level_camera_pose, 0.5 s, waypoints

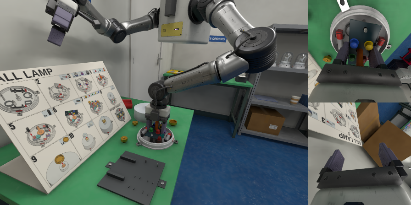R -307 -23 507, -2 76 -65, 63 -50 -60, 94. L 32 330 552, 0 100 0, 94 0 -34, 54. Base. Camera 380, 2 36 93, 100 -7 0
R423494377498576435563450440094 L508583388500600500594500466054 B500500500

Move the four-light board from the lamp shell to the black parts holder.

L508567387500600500594500466048
